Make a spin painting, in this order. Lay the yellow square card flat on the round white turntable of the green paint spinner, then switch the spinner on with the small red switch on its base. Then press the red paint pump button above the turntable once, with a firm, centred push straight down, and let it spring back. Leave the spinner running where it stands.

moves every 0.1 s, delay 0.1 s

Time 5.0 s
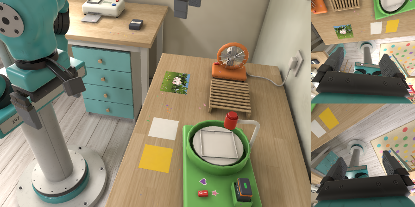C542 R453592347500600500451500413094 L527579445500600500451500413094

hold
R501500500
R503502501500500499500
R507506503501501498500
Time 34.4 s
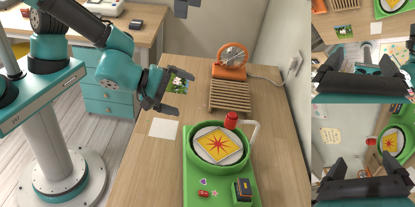C542 R524614384594534494466588468094 L527579445500600500451500413094

hold
hold
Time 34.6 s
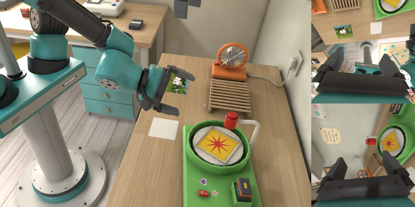C542 R524614384594534494466588468094 L527579445500600500451500413094

hold
hold
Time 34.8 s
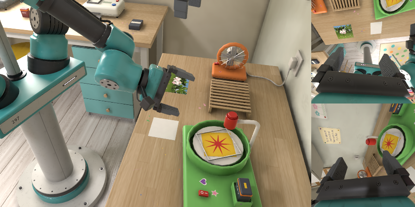C542 R524614384594534494466588468094 L527579445500600500451500413094

done
